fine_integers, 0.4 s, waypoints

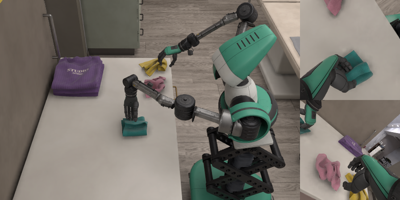R 410 -424 940, 26 0 -96, 96 3 26, 45, tips 15 17 125, 21 77 126, 4 77 125, -12 77 122, -27 80 109. L 580 -29 859, -8 73 -68, -7 68 73, 35, tips 15 -22 124, 21 -72 125, 4 -72 125, -12 -72 122, -28 -75 109. Base. Camera 498 1239 2139, 0 -74 -67, -100 -1 1
40998,-42401,94039,20419,21083,2727,4499,1507,1657,12459,2112,7657,12561,385,7657,12523,-1217,7728,12169,-2731,7959,10936,58040,-2874,85919,1534,-28322,-12377,3532,1504,-2187,12424,2058,-7193,12489,390,-7245,12509,-1237,-7225,12162,-2759,-7456,10942,0,0,0

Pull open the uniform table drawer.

41003,-42391,94036,20420,21081,2724,4489,1525,1638,12446,2109,7653,12562,393,7717,12555,-1203,7713,12163,-2726,7975,10934,58177,-1922,87384,1614,-29710,-9066,4394,1504,-1743,12424,2058,-7585,12489,390,-7589,12509,-1237,-7661,12162,-2759,-7798,10942,3,-14,0
